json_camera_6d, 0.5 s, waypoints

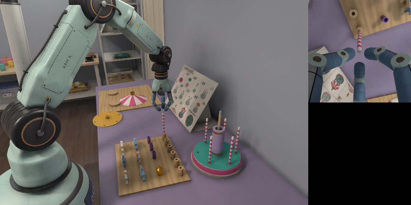R 41 24 942, 6 91 42, -80 -21 56, 17, tips 0 -17 146, 14 9 146, -15 8 146. Base. Camera 616, -5 -90 -42
{"arm": {"position": [0.041, 0.024, 0.942], "rotation": [-0.592, 0.367, -0.718, -0.804, -0.208, 0.557], "gripper": 0.017, "thumb": [0.000, -0.017, 0.146], "index": [0.014, 0.009, 0.146], "middle": [-0.015, 0.008, 0.146]}, "base": [0.000, 0.000, 0.000]}

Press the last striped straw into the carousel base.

{"arm": {"position": [0.043, 0.051, 0.955], "rotation": [-0.592, 0.367, -0.718, -0.804, -0.208, 0.557], "gripper": 0.017, "thumb": [0.000, -0.017, 0.146], "index": [0.014, 0.008, 0.147], "middle": [-0.015, 0.008, 0.146]}, "base": [0.000, 0.000, 0.000]}
